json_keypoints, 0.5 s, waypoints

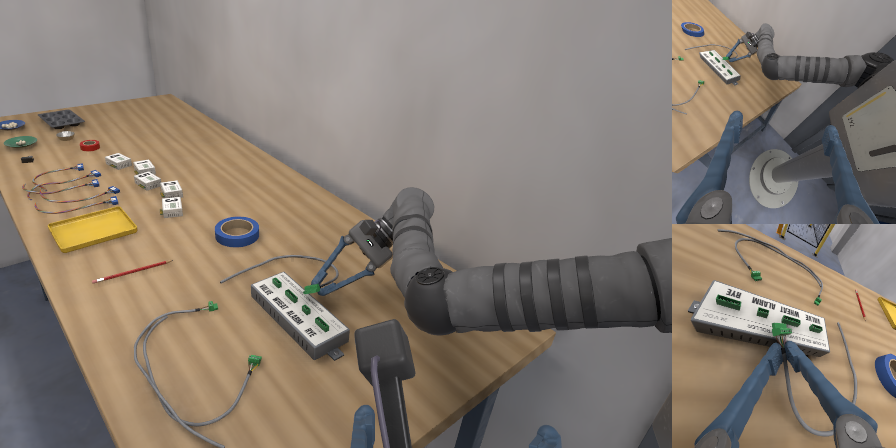R 614 -453 42, 62 50 -60, 78 -38 50, 5. L 358 77 350, -15 -83 -53, -97 2 24, 124. Camera 398 337 680, 20 -84 -51, -96 -27 6
{"right": {"points": [539.9, -513.6, 114.6, 604.8, -448.7, 36.4, 624.0, -457.9, 48.6]}, "left": {"points": [375.7, 176.9, 414.2, 288.2, 78.4, 366.9, 428.2, 75.7, 333.0]}}

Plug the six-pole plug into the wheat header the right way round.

{"right": {"points": [557.5, -446.0, 185.4, 612.8, -445.3, 78.4, 629.7, -448.9, 89.0]}}
